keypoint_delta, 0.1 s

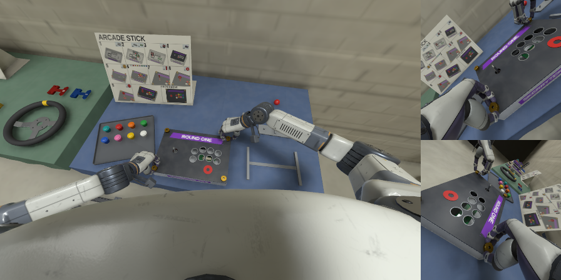R 88 650 358, 1 100 0, -99 1 16, 17, tips 14 31 124, 24 62 125, 6 63 125, -10 40 62, -21 39 56. L -248 650 209, -1 100 -1, -24 -1 -97, 17, tips 16 -31 124, 24 -63 125, 6 -63 125, -10 -40 62, -21 -39 57. Base. Head -3 62. Camera 728, 0 88 47, 100 0 0

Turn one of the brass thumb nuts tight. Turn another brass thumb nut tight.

R501500498482500497517500508t502514495i499492498m500491496r500500497l501500499 L498500500499500518506500482t501484495i499507498m500508497r500500497l501500498 B500500500
